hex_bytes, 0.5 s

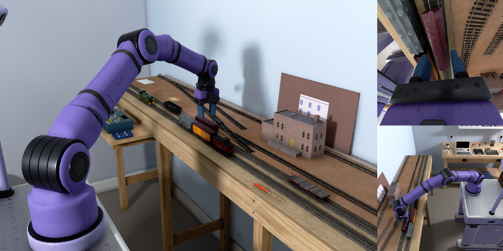R 61 508 1540, -1 100 0, 89 1 46, 44. Camera 590, -1 34 94, 100 3 0

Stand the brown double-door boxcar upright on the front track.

81E7F586480080080086D
